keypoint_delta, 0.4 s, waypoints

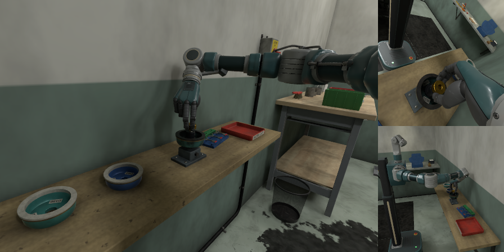R 17 191 610, 1 100 0, -19 0 -98, 28, tips 16 25 124, 24 67 125, 6 68 125, -11 43 56, -22 42 51. Base. Camera 1165, 2 31 95, 100 -5 0

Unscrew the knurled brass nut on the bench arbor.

R498502500510501503496501495t500497500i501504500m500504500r500500500l501500500 B500500500
